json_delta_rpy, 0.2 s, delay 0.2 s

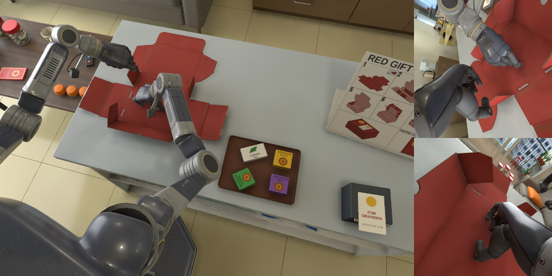R 550 15 0, 2 0 -100, 10 99 0, 31, tips 15 15 108, 16 79 108, 6 43 74, -10 40 66, -22 39 60. L 635 112 113, 33 1 -94, -3 100 0, 17, tips 17 -24 106, 17 -69 108, 6 -43 75, -10 -40 66, -22 -39 60. Base. Camera 99 -379 952, 37 14 -92, 26 -96 -4

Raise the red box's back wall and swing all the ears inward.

{"right": {"grip": 0.43, "thumb": {"thumb_x": 0.0, "thumb_y": -1.4, "thumb_z": -0.1}}, "left": {"position": {"x": 11.1, "y": 0.2, "z": -27.8}, "grip": 0.18}}
